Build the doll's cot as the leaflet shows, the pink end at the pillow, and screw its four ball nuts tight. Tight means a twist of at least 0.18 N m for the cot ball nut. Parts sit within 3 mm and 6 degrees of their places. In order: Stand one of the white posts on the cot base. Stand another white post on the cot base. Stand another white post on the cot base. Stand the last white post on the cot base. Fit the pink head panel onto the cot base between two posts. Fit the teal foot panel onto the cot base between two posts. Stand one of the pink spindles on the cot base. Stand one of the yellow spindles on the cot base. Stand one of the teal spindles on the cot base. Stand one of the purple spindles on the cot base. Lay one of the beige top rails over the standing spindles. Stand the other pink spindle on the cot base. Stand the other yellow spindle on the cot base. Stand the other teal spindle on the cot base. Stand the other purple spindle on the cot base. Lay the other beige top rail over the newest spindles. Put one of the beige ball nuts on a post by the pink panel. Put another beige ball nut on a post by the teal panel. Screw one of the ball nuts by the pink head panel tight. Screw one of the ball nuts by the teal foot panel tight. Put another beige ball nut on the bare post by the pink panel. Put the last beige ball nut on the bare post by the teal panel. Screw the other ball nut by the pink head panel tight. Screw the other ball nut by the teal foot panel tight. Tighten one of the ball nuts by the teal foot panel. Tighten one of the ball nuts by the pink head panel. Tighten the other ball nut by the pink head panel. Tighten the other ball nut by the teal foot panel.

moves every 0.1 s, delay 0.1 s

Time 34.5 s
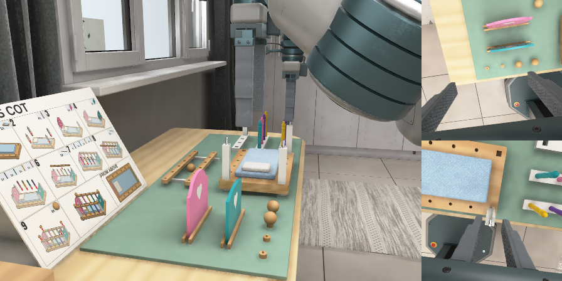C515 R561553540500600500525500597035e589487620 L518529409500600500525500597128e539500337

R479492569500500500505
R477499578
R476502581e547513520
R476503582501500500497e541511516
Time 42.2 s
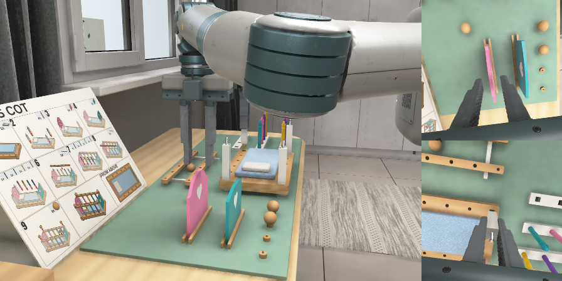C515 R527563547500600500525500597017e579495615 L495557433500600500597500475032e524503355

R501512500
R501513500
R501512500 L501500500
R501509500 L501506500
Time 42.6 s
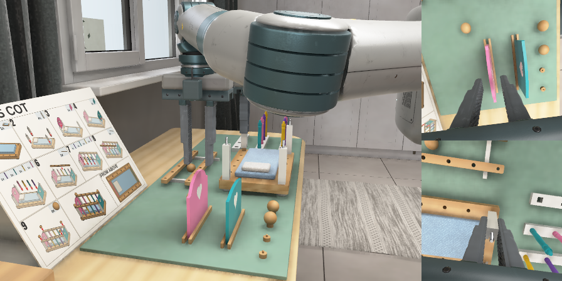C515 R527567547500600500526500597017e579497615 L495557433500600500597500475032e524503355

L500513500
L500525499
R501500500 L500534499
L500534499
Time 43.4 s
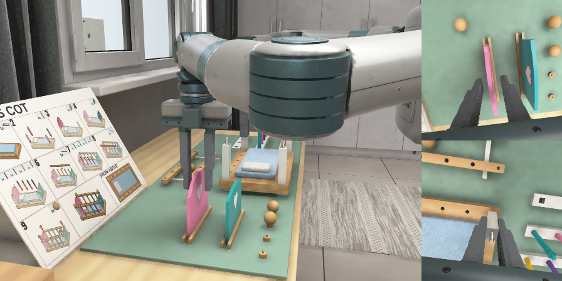C515 R527570547500600500526500597017e579498615 L494570433500600500597500475032e525510354

L501500500500500500468
hold
hold
hold
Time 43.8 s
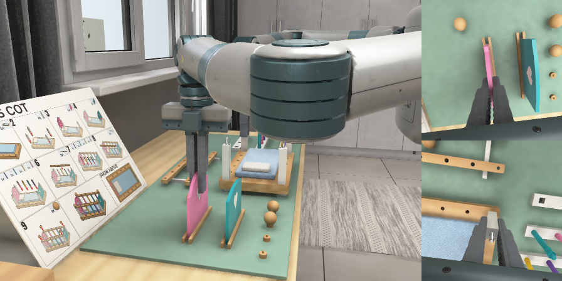C515 R527570547500600500526500597017e579498615 L494571432500600500597500475005e526510354

hold
hold
R501500500500500500518
hold
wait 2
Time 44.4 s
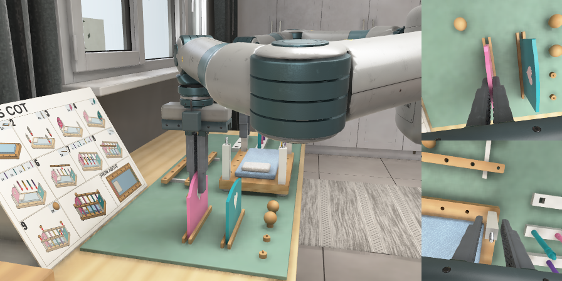C515 R527570547500600500525500597035e579498615 L494571432500600500597500475005e525510354

R501494500 L501494500
R501484500 L501485500
R501467500 L503468503
R501446500 L506448508500499501500e493474508
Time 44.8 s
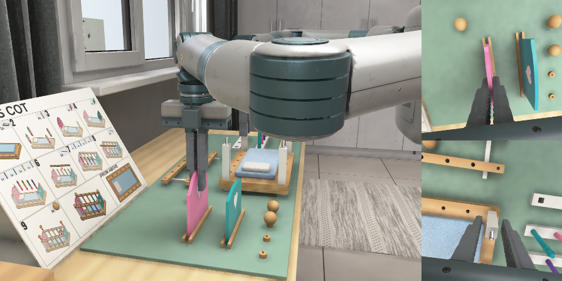C515 R527567547500600500526500597035e579497615 L494569432500600500597500475005e525510354

R504436503e505465499 L514439517500489501500e489461513
R508438509 L522441529500473500500e489443520
R514449517 L531448538500458499500e489432528
R525467532 L536456546500449499500e489434534
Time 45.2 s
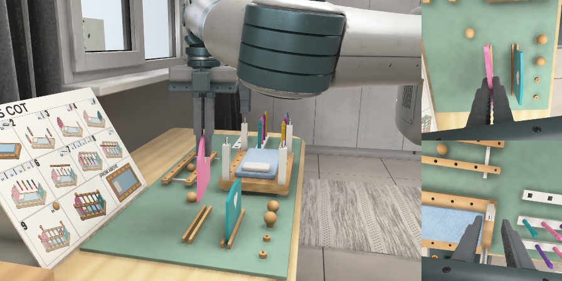C515 R528549548500600500526500597035e581488615 L498551439499600500600501491005e523499357

R535482545 L540460551500445499500e488444541
R543492556 L543463553500443500500e488452546
R547497560 L543464555500443500500e489456550
R549500563 L544465555500443500500e491458554
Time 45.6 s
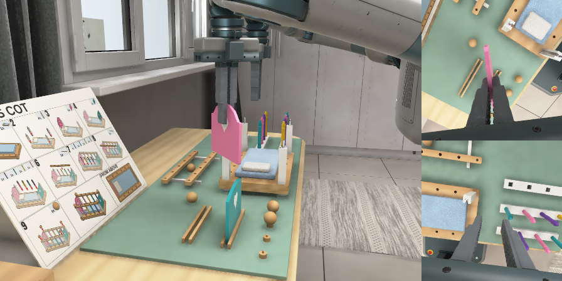C515 R539543563500600500525500597035e594485623 L510538455499600500587501550005e519479369

R552500566 L544465555501443499500e496455556
R553501568 L540472550501448499500
R554500568 L532485540501458499500
R548501560 L522502526501471499500
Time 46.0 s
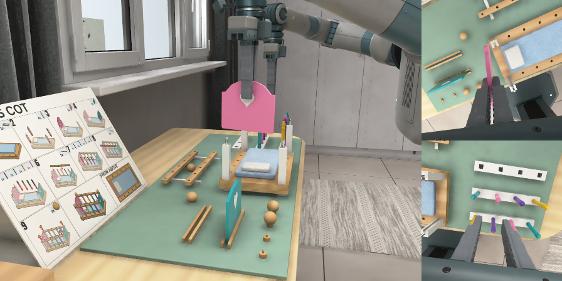C515 R555543584500600499525501597035e619489633 L524528472499600499543501590005e518464386

R538500546 L512515513
R524499530 L505519504
R513499515 L502514500
L501506500500499500500
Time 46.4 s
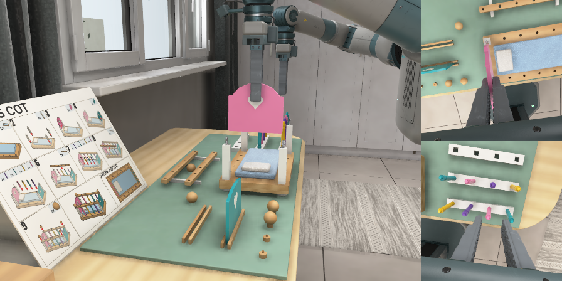C515 R566543599500600499525501597035e639494637 L528532477500600500526500597005e517462393

hold
hold
L501499499
hold
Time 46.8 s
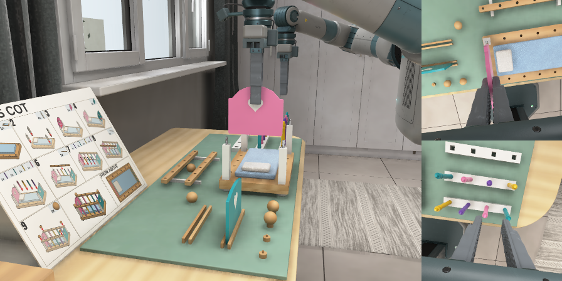C515 R567543600500600500525500597035e641494637 L528533478500600500525500597005e516463394

hold
hold
L500500497
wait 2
R500498498
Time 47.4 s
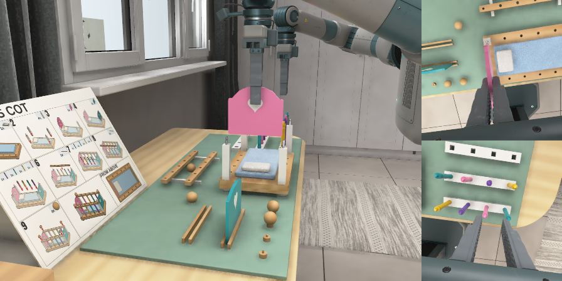C515 R567543600500600500526500597035e641494637 L527533477500600500525500597005e516463393

hold
hold
hold
L501501499
L501503499
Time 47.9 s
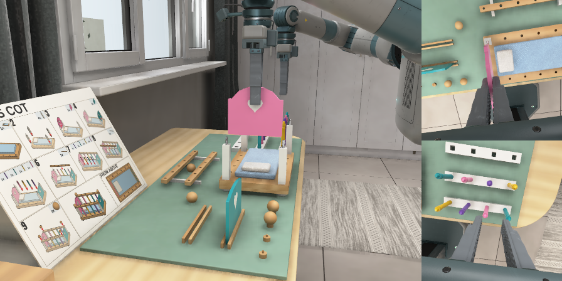C515 R567543600500600500526500597035e641494637 L527533477500600500525500597005e516463393

L501508499
L501511499
L501514499
L501515499
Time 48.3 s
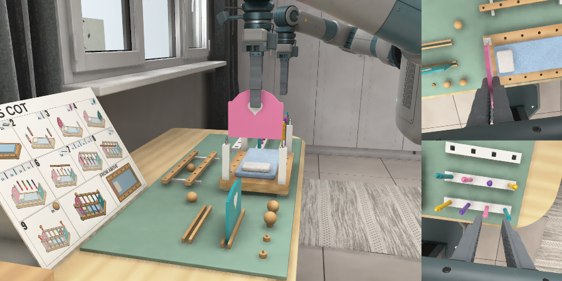C515 R567543600500600500526500597035e641494637 L528536477500600500525500597005e516464393

R501499499 L501516499
L501515499
L500511499
hold
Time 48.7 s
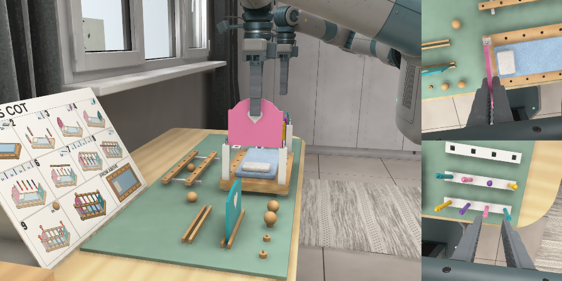C515 R567543600500600500525500597035e641494637 L528541477500600499525500597005e514467394

hold
hold
L501499499
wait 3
L501507499
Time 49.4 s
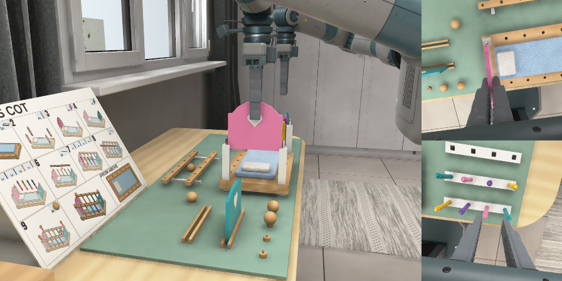C515 R567543600500600500526500597035e641494637 L527542477500600500525500597005e514468394

L501516499
L501530499
L501539499e493521503
L500542499
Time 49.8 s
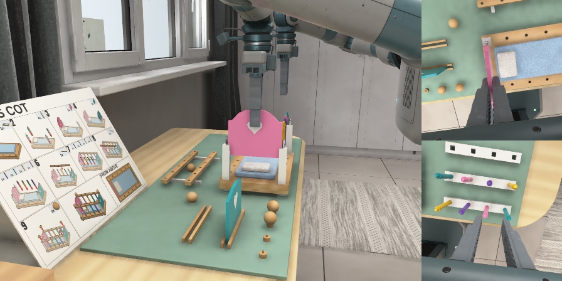C515 R567543600500600500526500597035e641494637 L527548477500600499525501597005e513471394

L501540499
L501531498
L501522498
L501513498
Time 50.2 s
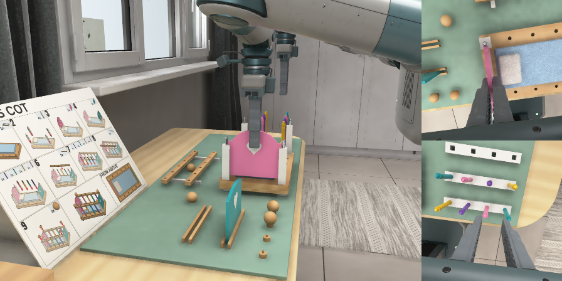C515 R567543600500600500525500597035e641494637 L527561477500600499525501597005e511478396

L501506499
hold
hold
hold
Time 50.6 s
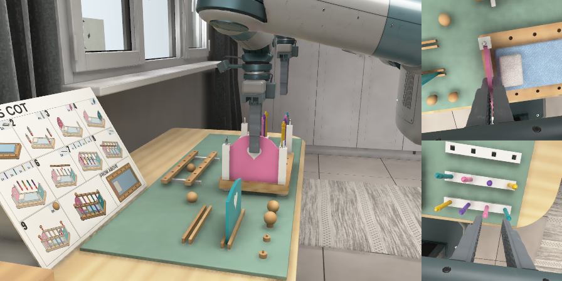C515 R567543600500600500525500597035e641494637 L528563477500600500525500597005e511480396

L500501499500500500521
hold
hold
L501499499
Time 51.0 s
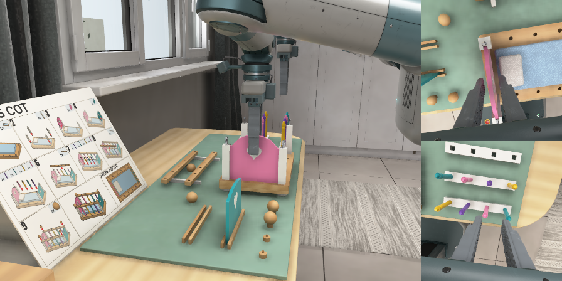C515 R567543600500600500526500597035e641494637 L527563477500600499525501597026e511480396

L501494499
L501485499
L501470499
L500453498
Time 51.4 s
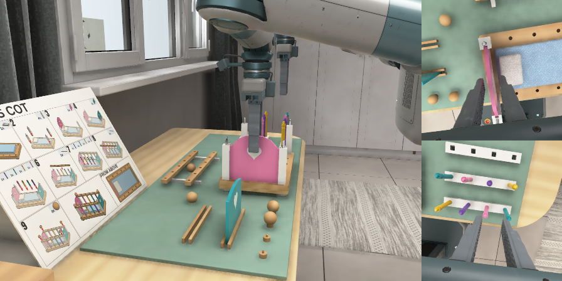C515 R567543600500600500525500597035e641494637 L527561477500600499525501597026e511479396

L499448493500505500500
L496454483500514500500
L492472468500527500505e510493465
L486491453500542500500e511509450
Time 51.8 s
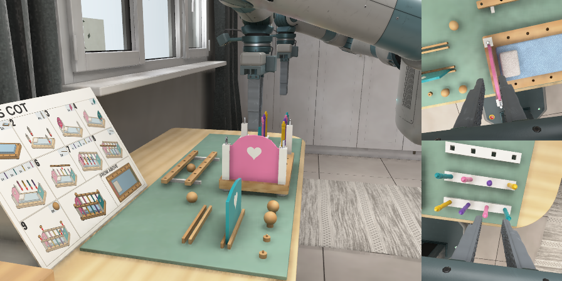C515 R567543600500600500526500597035e641494637 L527546475500600500533500594026e513472392

L482505442500553500503e512526439
L481513436500558500500e515536436
L481516435499559500500
L481516435499559500500
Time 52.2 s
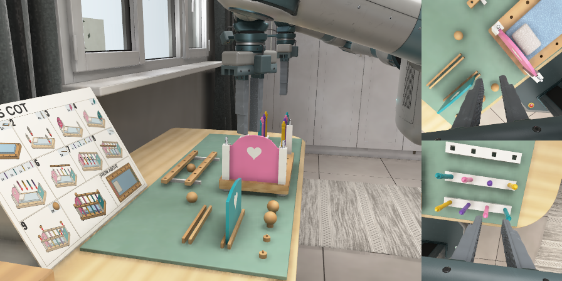C515 R567543600500600500525500597035e641494637 L521547457500600501578500562029e517477374

L482516437499558500503
L483520439500556501500
L484525444500554501500e529526452
L488528456500541501500e523521466
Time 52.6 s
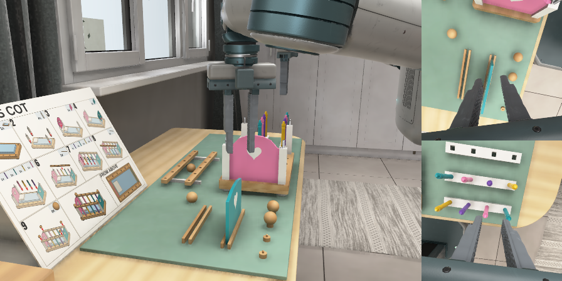C515 R567543600500600500526500597035e641494637 L515553437500600501600500503032e526488355

L493529472499525501500e514517479
L497522486e506512491
Le501507498
hold
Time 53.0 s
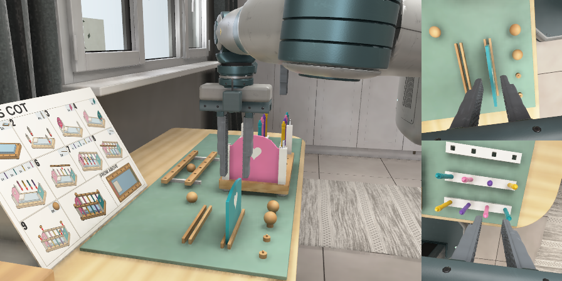C515 R567543600500600500526500597035e641494637 L512562428500600500597500475032e532494345

hold
L501500499500500500500
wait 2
L501503500
L501509500
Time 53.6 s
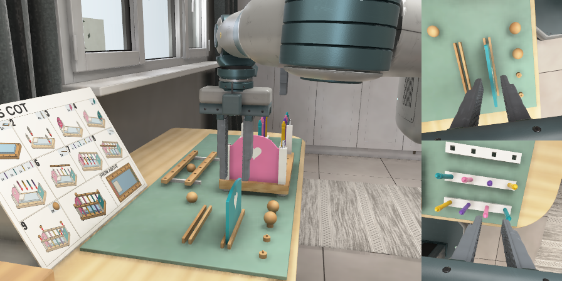C515 R567543600500600500525500597035e641494637 L512563428500600500597500474032e532494345

L500521499
L500531499500499500500
L500534499
L500529499
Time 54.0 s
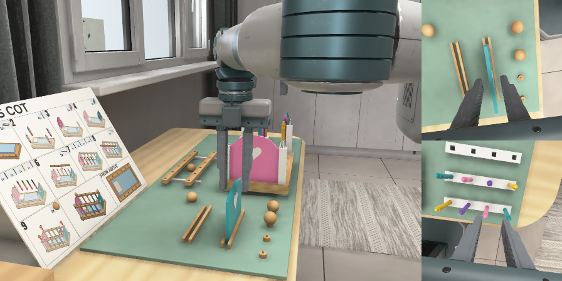C515 R567543600500600500525500597035e641494637 L512570428500600500597500475032e532497345

L501519499
hold
hold
L501501500500500500468
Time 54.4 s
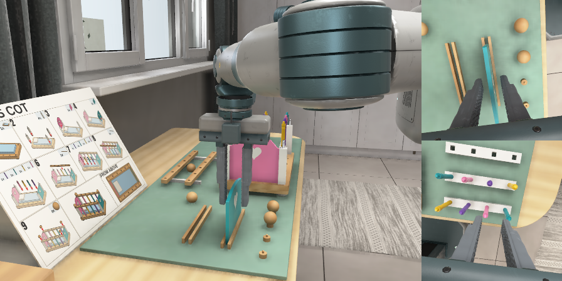C515 R567543600500600500526500597035e641494637 L512576428500600500597500475032e531501345

hold
hold
hold
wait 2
L501490499
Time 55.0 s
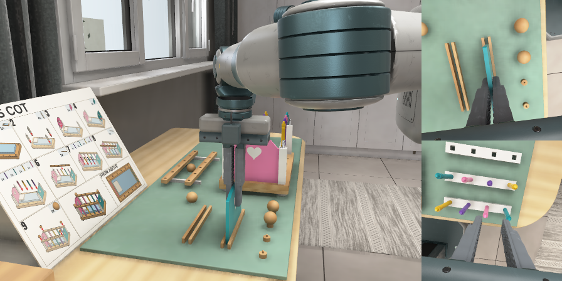C515 R567543600500600500526500597035e641494637 L512576428500600500597500475005e531501346

L501478499e500487501
L500456499
L501437500
L501423504
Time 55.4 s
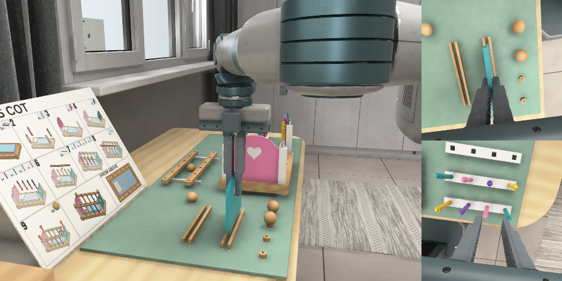C515 R567543600500600500526500597035e641494637 L512568428500600500597500475005e532498345

L504419510500498500500e496461512
L509429528500490500500e486460527
L515445547500480500500e476462544
L520462566500473500500e468464561
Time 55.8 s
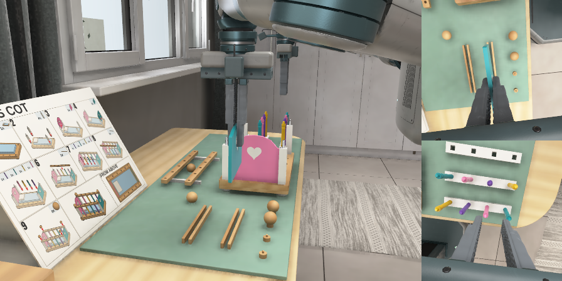C515 R567543600500600500526500597035e641494637 L513544433499600500598501481005e531486348

L523476576500469499500e466467573
L525484582500467499500e468469580
L526487584501466500500e474469584
L526488584501466500500
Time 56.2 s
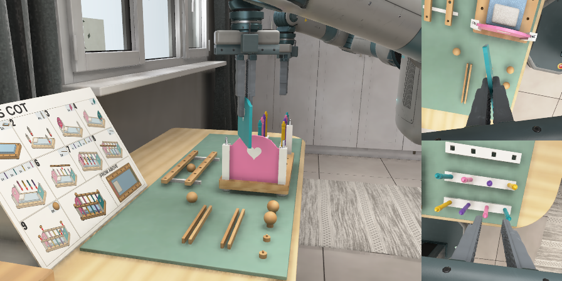C515 R567543600500600500526500597035e641494637 L520536457500600499599500515005e520475369

L526488585501466500500
L526488585501466500500
L526488585501466500500e499474589
L526488584501466500500e506475587
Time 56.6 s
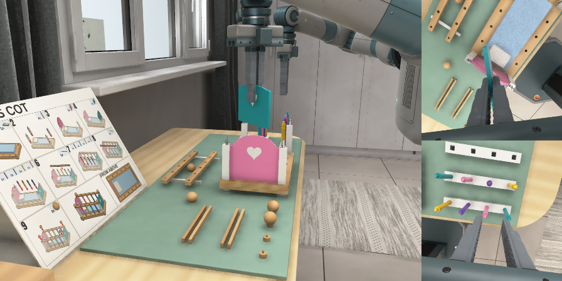C515 R567543600500600500525500597035e641494637 L528532485500600499586501550005e514465398

L526489584501466500500e512477586
L526488584501466501500e517480586
L525489585502466501500e522484585
L525489584502466501500e527486583
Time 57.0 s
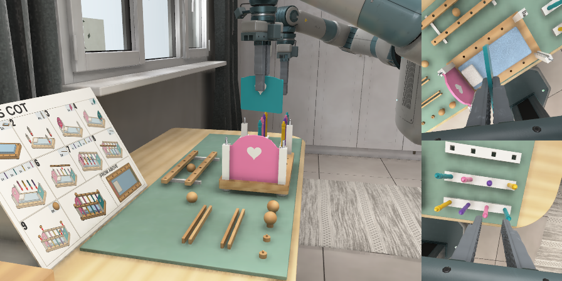C515 R567543600500600500526500597035e641494637 L536529512500600498562501579005e517457426

L524494581502467500500e530491579
L520508568501473500500
L515524551501480500500
L509533530
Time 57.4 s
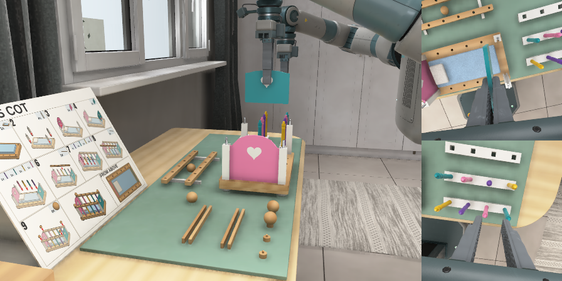C515 R567543600500600500526500597035e641494637 L543528537500600498532501595005e526453452

L503532514502494501500
L501522504
hold
hold
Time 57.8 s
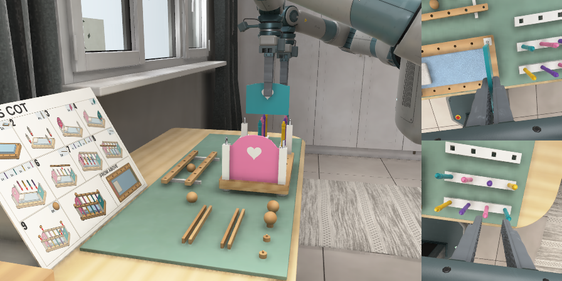C515 R567543600500600500525500597035e641494637 L544538542500600500525500597005e527458460

hold
hold
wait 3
L500501499
L500503499
